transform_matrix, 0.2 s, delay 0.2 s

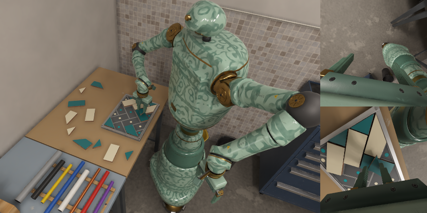R 259 -179 857, 1 -1 -100, -56 83 -1, 33. L 212 441 997, 0 0 -100, -1 -100 0, 110. Base. Camera 599 713 1808, -33 -64 -69, -92 39 8
right matrix: -0.828 -0.561 0.012 0.259 -0.561 0.828 -0.010 -0.179 -0.004 -0.015 -1.000 0.857; gripper: 0.033
left matrix: 1.000 -0.006 0.002 0.212 -0.006 -1.000 -0.002 0.441 0.002 0.002 -1.000 0.997; gripper: 0.110
base: 0.000 0.000 0.000

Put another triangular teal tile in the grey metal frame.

right matrix: -0.679 -0.734 0.006 0.225 -0.734 0.679 -0.007 -0.154 0.001 -0.009 -1.000 0.845; gripper: 0.023
